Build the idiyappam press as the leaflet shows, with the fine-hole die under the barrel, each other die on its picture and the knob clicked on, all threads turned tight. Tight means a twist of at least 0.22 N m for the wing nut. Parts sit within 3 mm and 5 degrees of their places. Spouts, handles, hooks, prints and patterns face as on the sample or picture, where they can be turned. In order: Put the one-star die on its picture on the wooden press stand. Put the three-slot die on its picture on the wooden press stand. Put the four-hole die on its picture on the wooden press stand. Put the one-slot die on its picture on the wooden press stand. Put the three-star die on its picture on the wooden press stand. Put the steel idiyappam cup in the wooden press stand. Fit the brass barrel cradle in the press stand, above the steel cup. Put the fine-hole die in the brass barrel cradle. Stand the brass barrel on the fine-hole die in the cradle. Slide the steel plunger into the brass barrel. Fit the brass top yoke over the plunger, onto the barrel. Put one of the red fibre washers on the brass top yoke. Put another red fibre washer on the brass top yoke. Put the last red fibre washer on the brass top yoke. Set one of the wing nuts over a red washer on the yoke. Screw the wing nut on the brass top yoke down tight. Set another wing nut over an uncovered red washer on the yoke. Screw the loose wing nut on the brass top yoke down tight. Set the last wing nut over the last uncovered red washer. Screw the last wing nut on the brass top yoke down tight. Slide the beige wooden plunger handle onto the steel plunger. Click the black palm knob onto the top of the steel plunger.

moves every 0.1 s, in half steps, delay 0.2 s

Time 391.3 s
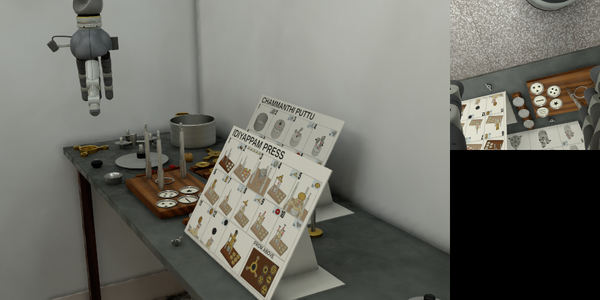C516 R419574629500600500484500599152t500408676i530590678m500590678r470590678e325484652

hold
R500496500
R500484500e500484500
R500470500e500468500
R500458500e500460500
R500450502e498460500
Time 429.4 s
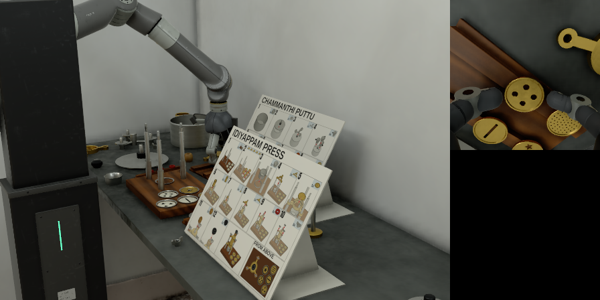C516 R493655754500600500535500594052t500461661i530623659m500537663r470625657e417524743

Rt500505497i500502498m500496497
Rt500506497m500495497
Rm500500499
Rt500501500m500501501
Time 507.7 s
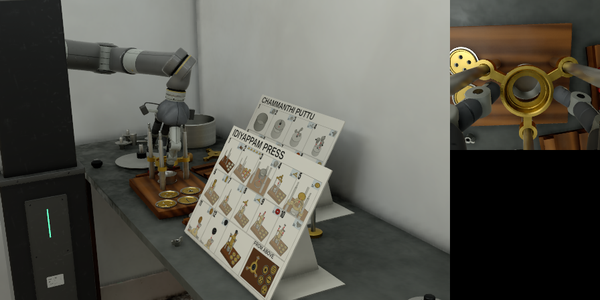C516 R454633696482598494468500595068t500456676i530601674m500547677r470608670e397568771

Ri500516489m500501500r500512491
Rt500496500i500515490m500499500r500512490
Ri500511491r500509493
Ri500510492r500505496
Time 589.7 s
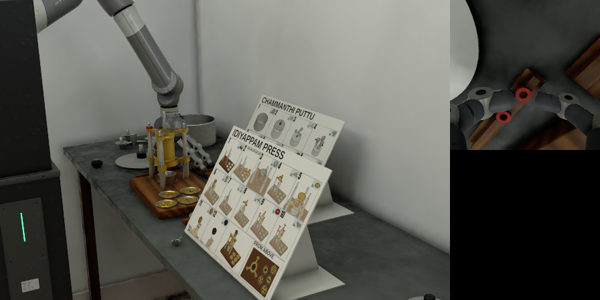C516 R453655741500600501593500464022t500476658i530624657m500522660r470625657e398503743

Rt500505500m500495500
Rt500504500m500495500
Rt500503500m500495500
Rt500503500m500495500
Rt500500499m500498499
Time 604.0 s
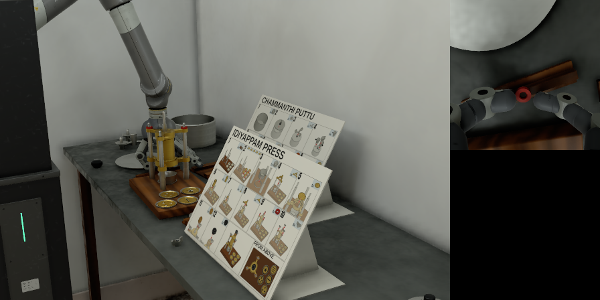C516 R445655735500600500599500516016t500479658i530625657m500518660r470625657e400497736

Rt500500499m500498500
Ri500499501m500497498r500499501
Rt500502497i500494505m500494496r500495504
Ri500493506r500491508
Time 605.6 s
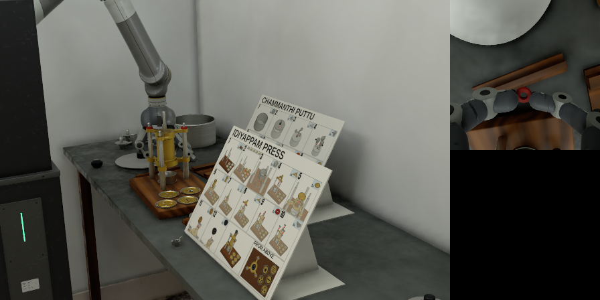C516 R445637734501600501599499516012t500480658i530600674m500515660r470602674e391485733

R508386444
R508388441499502502500
R509390437
R509398427499502502500
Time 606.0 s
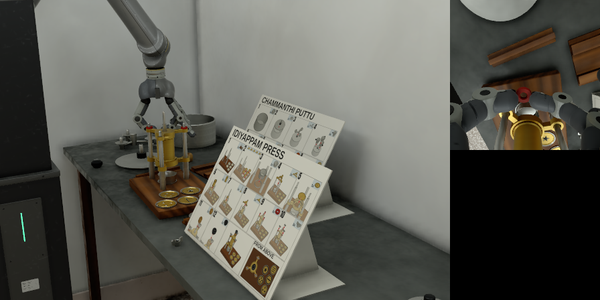C516 R446615723501600501599499515012t500480658i530597676m500515660r470602674e379470722

R511408415499504502500
R514430402
R516456394499502502500
R516486391499504502500
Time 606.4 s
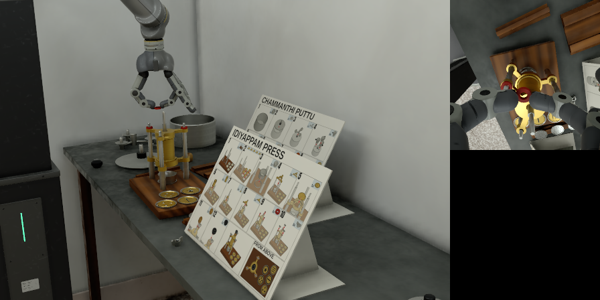C516 R448594707501600501599499512012t500480658i530596676m500515660r470602674e371461710

R514510399
R509534430497502500500
R505548463
R503552487
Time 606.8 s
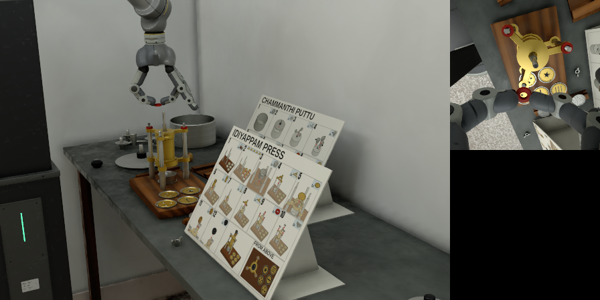C516 R451592684500600501599500510012t500480658i530596676m500515660r470602674e378462705

R500548497
R498528499
hold
hold
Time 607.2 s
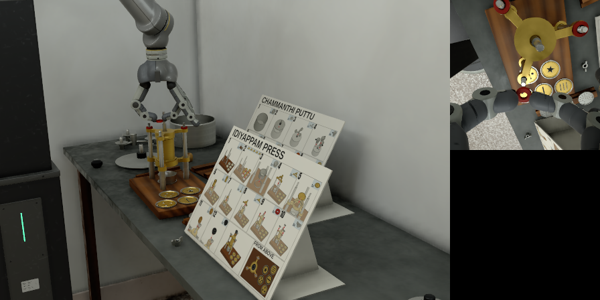C516 R452603681500600500599500510012t500480658i530596676m500515660r470602674e384466706

R500500500
hold
R500508500
R499520502
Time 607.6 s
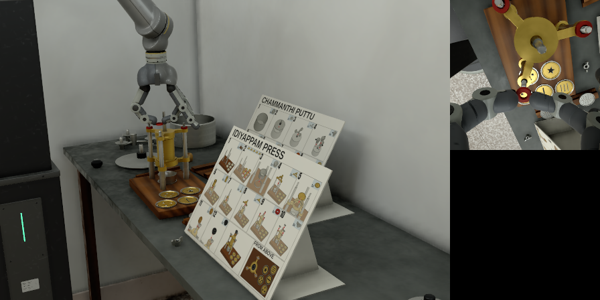C516 R452603681500600500599500510012t500480658i530596676m500515660r470602674e384466706

R499528502
R502526501
R500522500
R500520500
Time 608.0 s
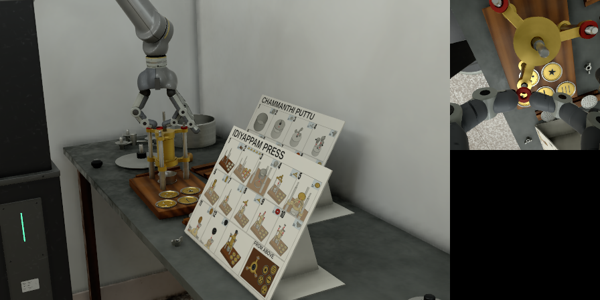C516 R452608682500600500600500510011t500480658i530596676m500515659r470602674e387469707

R500516500500502500500
hold
hold
hold
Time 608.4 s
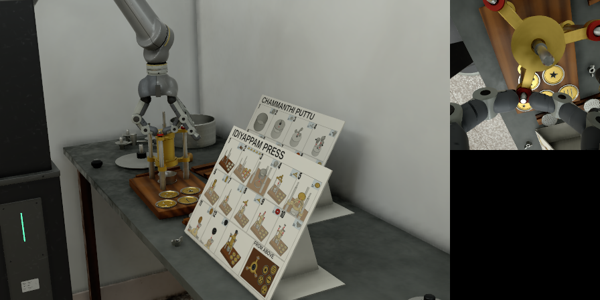C516 R452612681500600500600500509011t500480658i530596676m500515659r470602674e390470707

hold
Rt500502499m500497499r500503498
Rt500501500m500499500r500501500
Rt500498500m500502500
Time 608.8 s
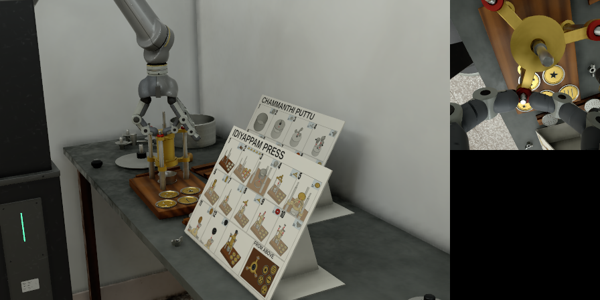C516 R452611682500600500600500509011t500480658i530596676m500515660r470601674e389470707

Rt500497500m500503500
Rt500495500i500502499m500506500r500502499
Rt500497500i500515492r500512492
Ri500517490m500504500
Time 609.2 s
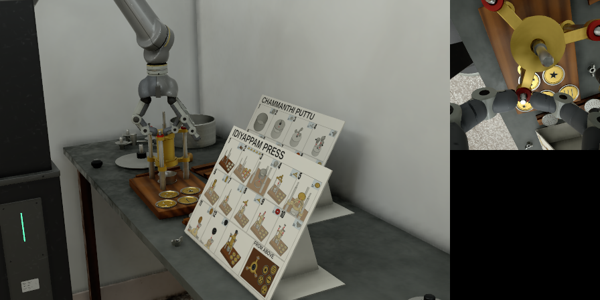C516 R452611682500600500600500509018t500477658i530597676m500519660r470603673e389470707

Ri500516490r500515489
Ri500512491r500510492
Ri500512490r500507495
Ri500509492r500507494
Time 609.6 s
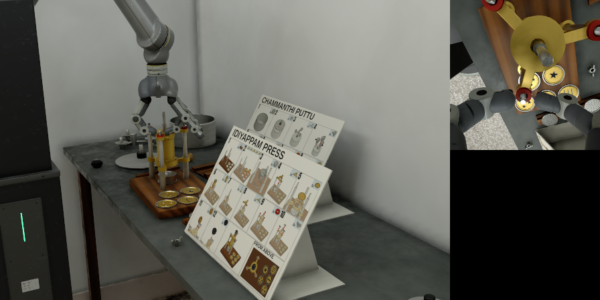C516 R452611682500600500600500509022t500476658i530615665m500521660r470616664e389470707

Ri500506495r500507494
hold
R500488500
R500468500
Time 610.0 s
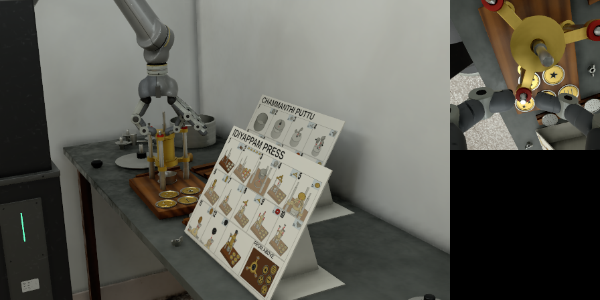C516 R452611682500600500600500509022t500476658i530624657m500521660r470624658e389470707

R498458499500498500500
R498462496500494500500
R498478496502488501500
R498496493503484500500
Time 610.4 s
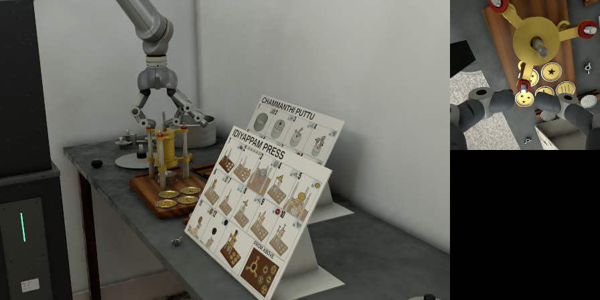C516 R452603681500600500599500513022t500476658i530624657m500521660r470624657e384466706

R497514495503486500500
R498528496500492500500
R501528498
hold
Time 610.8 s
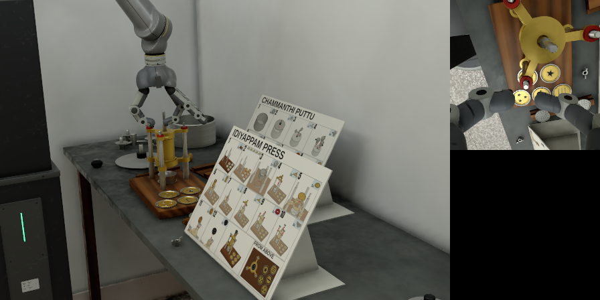C516 R451607680500600501598500521022t500476658i530624657m500521660r470624657e386467704

hold
R498498499
hold
Rt500497503m500503503
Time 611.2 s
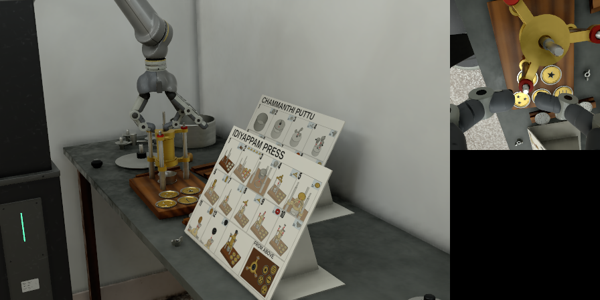C516 R451608680500600501598500521022t500476658i530624657m500521660r470624657e387468704

Rt500483514m500517513
Rt500461521m500542520
Rt500444517m500556516
Rt500446505m500550505
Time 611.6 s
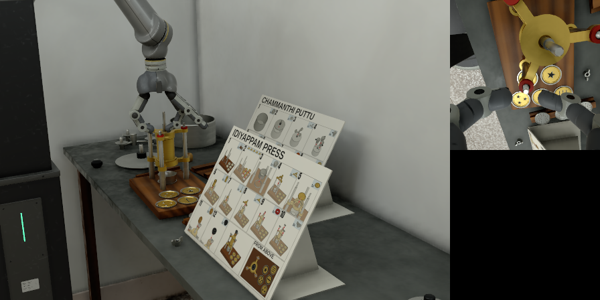C516 R451608680500600501598500521072t500453675i530624657m500549678r470624657e387468704

Rt500467499m500531498
Rt500482496
hold
hold
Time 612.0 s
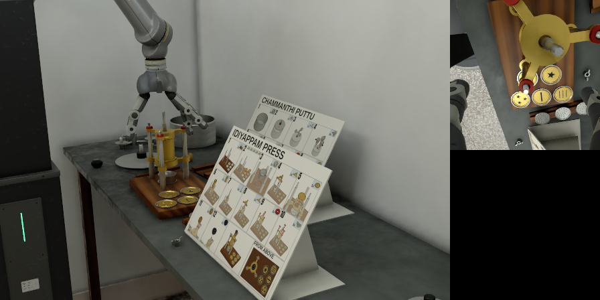C516 R451608680500600501598500521152t500410677i530624657m500589679r470624657e387468704

R500474500t500507499m500492500
R498450499500496500500t500512500m500488500
R497446495503486500500t500510499m500489499
R495454488503472500500t500509499m500490499
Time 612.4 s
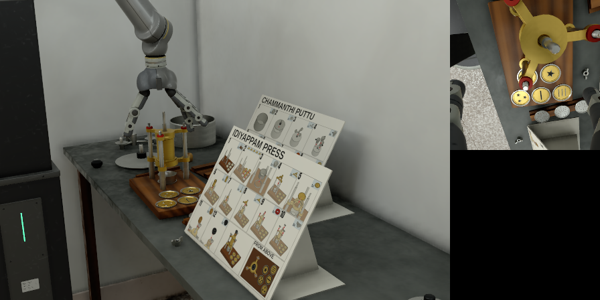C516 R451601680501600501597499524141t500417677i530624657m500581679r470624657e383465703

R493458481504452501500t500507499m500489499
R488460474507436501500t500507500m500488500
R487460468507430501500t500507499m500488500
R487464468507430504500t500507499m500487500
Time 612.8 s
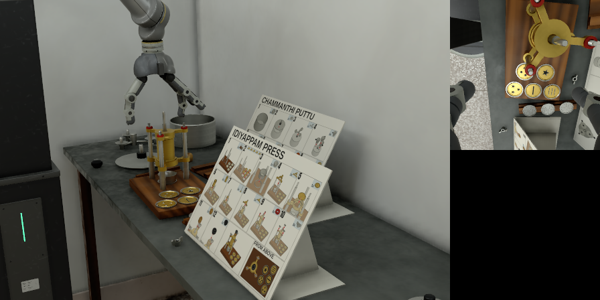C516 R449593676500600505584498554122t500424676i530624657m500569678r470624657e377460696

R491478474506436505500t500507499m500487500
R493494481505448504500t500508500m500487500
R495492488503468503500t500509500m500487500e503502503
R496482492502484501500t500510500m500488500e497500510
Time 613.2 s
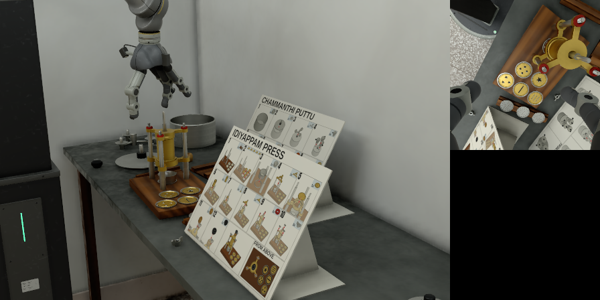C516 R447587671495600508550496587098t500432676i530624657m500554678r470624657e376459689

R498486499t500510500m500488500
R500496500500498500500t500510500m500488500
Rt500510500m500488500
Rt500510500m500488500
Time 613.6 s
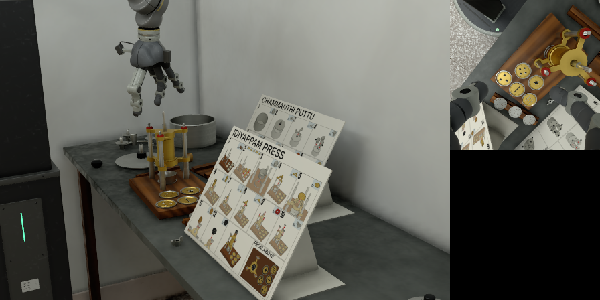C516 R446585670494599508543495590074t500442676i530624657m500539678r470624657e375459691

Rt500512500m500488500
Rt500512500m500495500
Rt500512500m500495500
Rt500512500m500497500 B499500500
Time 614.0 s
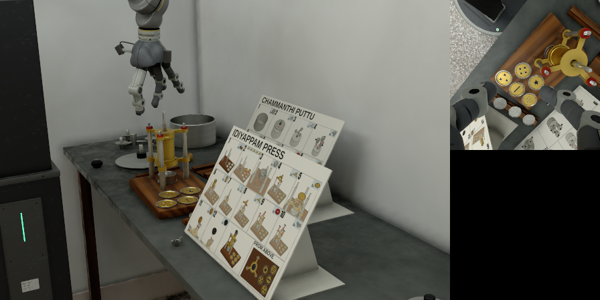C516 R447585670494599508543495590048t500455676i530624657m500526678r470624657e375459691

Rt500512500m500497500 B492500500
Rt500512500m500498500 B481500500
Rt500501500m500498500 B468500500
Rt500502499i500497503m500493498r500498502 B456500499
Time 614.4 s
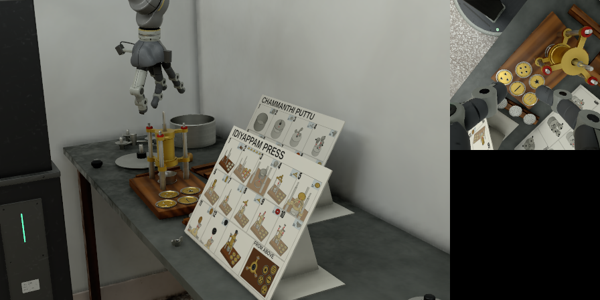C516 R449585665494599508543495590031t500469676i530624657m500523678r470624657e377459687

Rt500504500i500501500m500499500r500500499 B447500499
Rt500505500m500501500 B441500499
Rm500503501r500501499 B438500499
Rt500501500m500501500 B438500499
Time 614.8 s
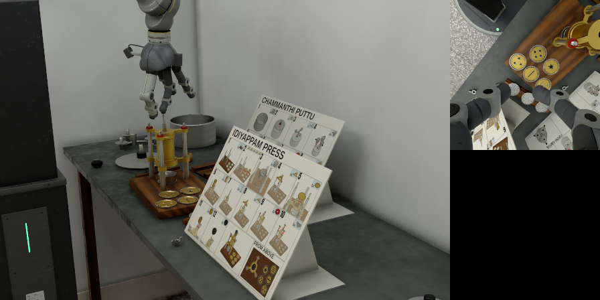C516 R458585646494599508543495590026t500472676i530624658m500521677r470622660e387459667

Rt500502499i500499501m500495499r500502498 B441500500
Rt500499500i500501499m500501500r500503497 B446500500
Rt500503499i500499500m500497499r500502498 B454500500
Rt500501501i500501499m500503501r500505496 B465500499
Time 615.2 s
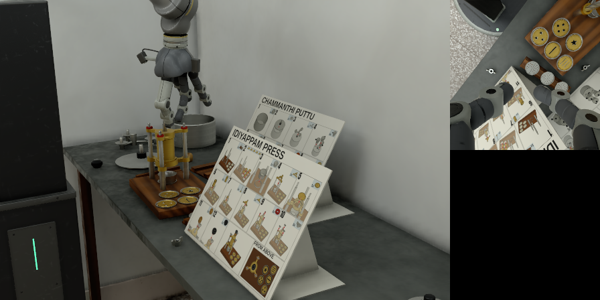C516 R471585620494599509543495590024t500473675i530624658m500520677r470620661e398459644

Ri500503497 B477500500
B489500500
Ri500504496
hold
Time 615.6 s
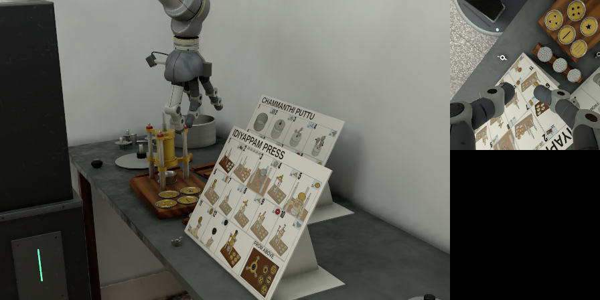C516 R475585612494599509543495590024t500474676i530622659m500522678r470625657e403459634

hold
Ri500504496
hold
hold
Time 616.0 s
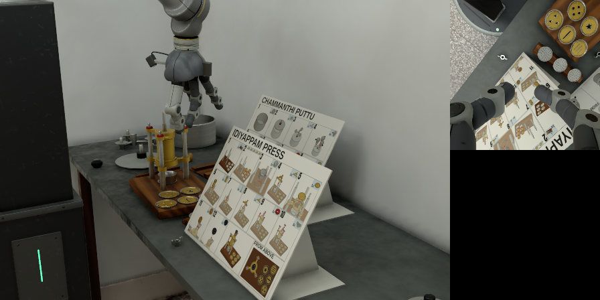C516 R474585612494599508543495590025t500475676i530622660m500522678r470625657e403459634

R500524497500494500500
R498552493502486501500
R496574486503468503500e556530510
R495586478503448503500e571540518
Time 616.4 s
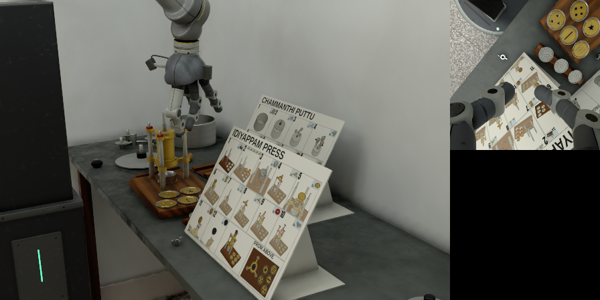C516 R474591612493599509539495592025t500475676i530622660m500522678r470625657e407461634

R493596471502434504500e580550510
R493604468503430505500e580554491
R491604467503430505500
R492598470502434504500
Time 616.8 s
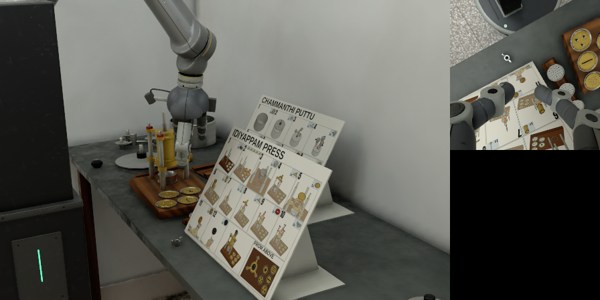C516 R473612606485599506494493600025t500475676i530622660m500522678r470625657e424472635

R494592479500450503500
R496584489499470502500
R497570495500486500500
R498554499
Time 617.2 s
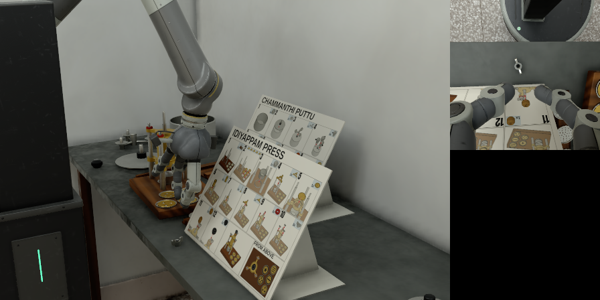C516 R471633601480598500457491590025t500475676i530622660m500522678r470625657e438484631

R498530499
hold
hold
R500498500
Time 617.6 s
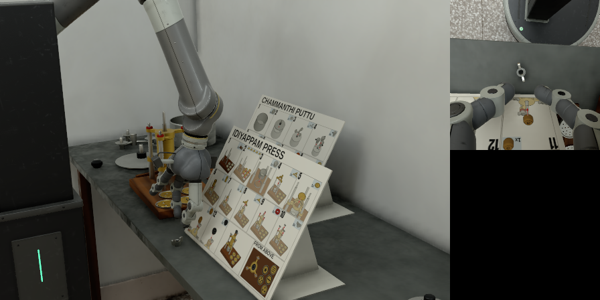C516 R471640601480598500455491589025t500475676i530622660m500522678r470625657e442488630

hold
hold
R501522498
R501546498
R500554500
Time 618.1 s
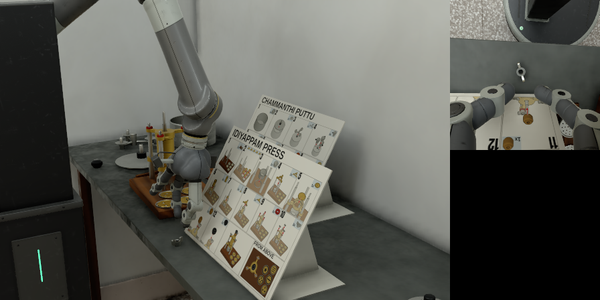C516 R471642601481598500455491589025t500475676i530622660m500522678r470625657e442489629

R500546500
R500534500
R500524500e512520502
R500512500
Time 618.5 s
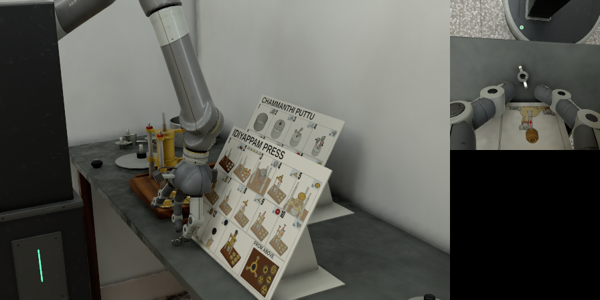C516 R471652601480598500455491589025t500475676i530622660m500522678r470625657e448497627

hold
hold
Rt500505500i500503497m500496500
R499502502m500495500
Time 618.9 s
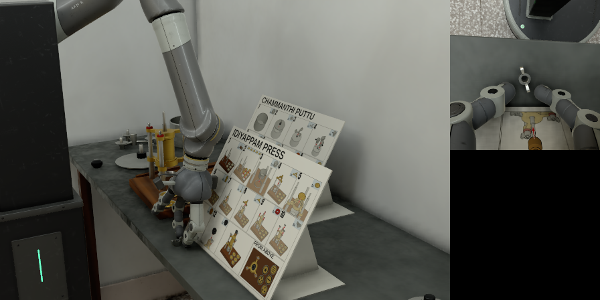C516 R471653601481598500456491589024t500475676i530622660m500522678r470625657e448498628

Rt500505500m500495500
Rt500505500m500495500
Rt500505500m500495500
Rt500505500m500495500
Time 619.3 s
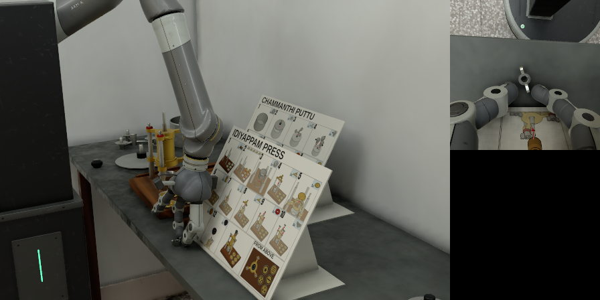C516 R471654601481598500456491589014t500480676i530621660m500517678r470625657e448498628

Rt500505500m500495500
Rt500505500m500495500
Rt500505500m500495500
Rt500505500m500495500
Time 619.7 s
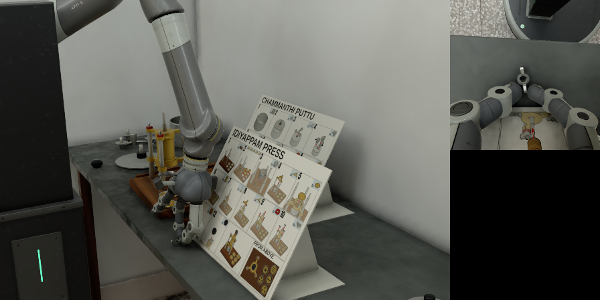C516 R471654601481598500455491589003t500485676i530621660m500512678r470625657e448498628

Rt500502499m500496498r500499501
Rt500505497i500501499m500491495r500496504
Rt500509495i500497503m500485492r500493506
Ri500493505r500492507
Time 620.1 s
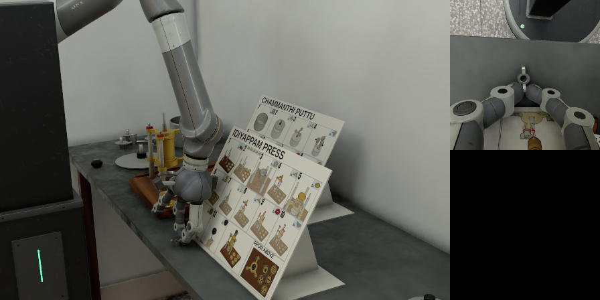C516 R471654601481598500455491589000t500487676i530620661m500509678r470623658e448498628

Rt500509496i500492506m500486494r500490508
Ri500492506r500492506
Ri500492505
Ri500493504r500496503
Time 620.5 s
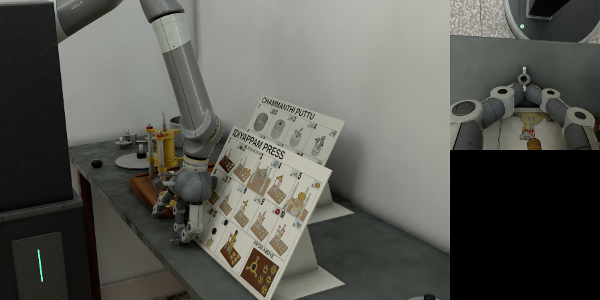C516 R471654601481598500455491589000t500487675i530612667m500509678r470613667e448498628

hold
R500496500i500494503r500498501
R500486500i500493504
R500472500
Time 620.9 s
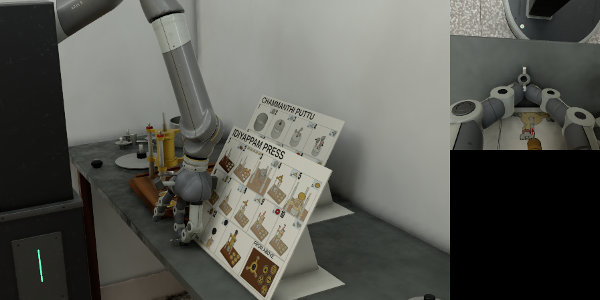C516 R471653601481598500455491589000t500487675i530603672m500509678r470607671e448498628

R499452502i500495502
R499436507
R500428531500504500500
R500426560499508502500i500497501
